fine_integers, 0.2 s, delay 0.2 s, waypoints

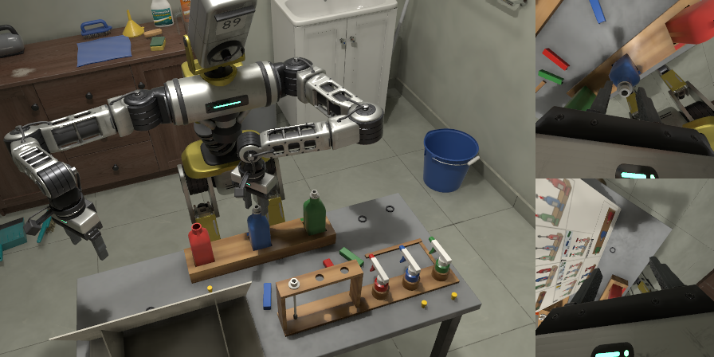R 369 -410 279, 0 0 -100, -76 -65 -1, 84. L 297 11 189, -1 0 -100, -76 -65 0, 42. Base. Camera 1184 -170 1101, -72 18 -67, 29 95 -6
36927,-41006,27913,-28443,13203,-34,8367,29652,1071,18853,28482,-13212,-95,4217,0,0,0

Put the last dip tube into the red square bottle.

36956,-40933,27968,-28466,13181,-52,8367,30608,777,20853,28573,-13132,-25,4217,12,-6,-5
